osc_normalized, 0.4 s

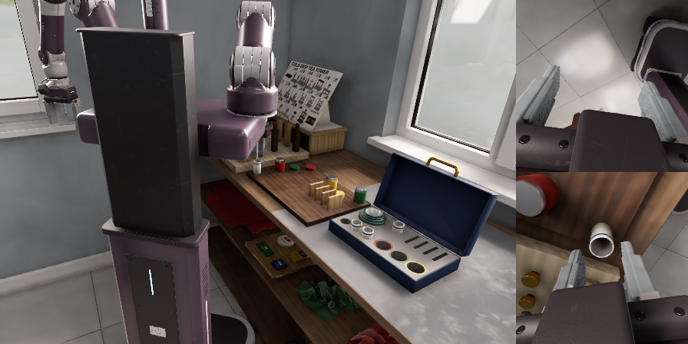R 477 -114 103, 0 -1 -100, -97 26 0, 44. L 204 518 257, 0 0 -100, 0 -100 0, 94. Base. Camera -825 -400 645, 89 19 -42, 22 -97 3

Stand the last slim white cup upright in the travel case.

[0.005, 0.008, -0.004, 0.000, 0.000, 0.000, 0.06, 0.000, 0.000, 0.000, 0.000, 0.000, 0.000, -1.00, 0.000, 0.000, 0.000]
